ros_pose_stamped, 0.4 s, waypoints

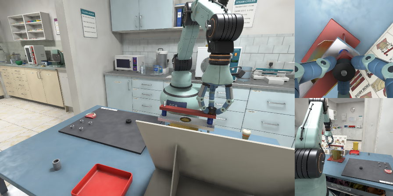R 554 229 1062, 0 0 -100, 99 15 0, 25, tips 0 -20 146, 18 10 146, -18 10 146. Base. Camera 1072 222 1262, -86 -39 -32, -41 91 0
pose: {position: {x: 0.5540, y: 0.2291, z: 1.0620}, orientation: {x: 0.651, y: 0.759, z: 0.001, w: 0.000}}
gripper: {position: 0.0246}
thumb: {thumb_x: 0.0000, thumb_y: -0.0201, thumb_z: 0.1460}
index: {index_x: 0.0176, index_y: 0.0097, index_z: 0.1457}
middle: {middle_x: -0.0182, middle_y: 0.0102, middle_z: 0.1455}
base: {forward: 0.0000, left: 0.0000, turn_left: 0.000}

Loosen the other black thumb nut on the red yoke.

pose: {position: {x: 0.5552, y: 0.2284, z: 1.0620}, orientation: {x: 0.267, y: 0.964, z: 0.000, w: 0.004}}
gripper: {position: 0.0099}
thumb: {thumb_x: 0.0000, thumb_y: -0.0073, thumb_z: 0.1403}
index: {index_x: 0.0023, index_y: 0.0011, index_z: 0.1377}
middle: {middle_x: -0.0023, middle_y: 0.0018, middle_z: 0.1376}
base: {forward: -0.0002, left: 0.0000, turn_left: 0.000}
